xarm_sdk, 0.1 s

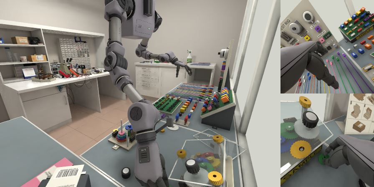R 493 -570 18, 35 19 -92, 34 -94 -6, 1, tips 15 35 124, 21 58 126, 5 43 70, -11 40 62, -27 37 56. L 290 320 189, 24 0 -97, -97 0 -24, 96, tips 15 12 123, 26 -105 124, 5 -106 125, -16 -106 122, -40 -102 103. Base. Camera 576 -824 391, -52 80 -31, 84 54 -1
right.set_servo_cartesian([493.3, -569.6, 18.3, -176.4, -23.3, 18.7])
right.set_gripper_position(5)
right.move_thumb(14.9, 35.3, 124.4)
right.move_index(21.4, 58.2, 125.8)
right.move_middle(5.0, 43.5, 69.6)
right.move_ring(-11.4, 40.4, 61.6)
right.move_little(-27.1, 37.5, 56.2)
left.set_servo_cartesian([289.9, 319.6, 189.4, -166.1, 0.1, -90.2])
left.set_gripper_position(850)
left.move_thumb(15.0, 12.0, 123.1)
left.move_index(25.9, -105.4, 124.4)
left.move_middle(5.0, -106.2, 125.3)
left.move_ring(-16.1, -106.3, 121.7)
left.move_little(-39.7, -102.0, 103.2)
base.move(0.0, 0.0, 0.0)

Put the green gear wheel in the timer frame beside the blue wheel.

right.set_servo_cartesian([491.9, -569.0, 16.8, -176.4, -23.1, 18.7])
right.set_gripper_position(0)
right.move_thumb(16.0, 45.6, 121.4)
right.move_index(20.6, 46.1, 121.2)
right.move_middle(5.0, 43.4, 67.3)
right.move_ring(-11.4, 40.4, 59.2)
right.move_little(-27.1, 37.5, 54.4)
left.set_servo_cartesian([289.5, 319.9, 189.5, -166.1, 0.1, -90.2])
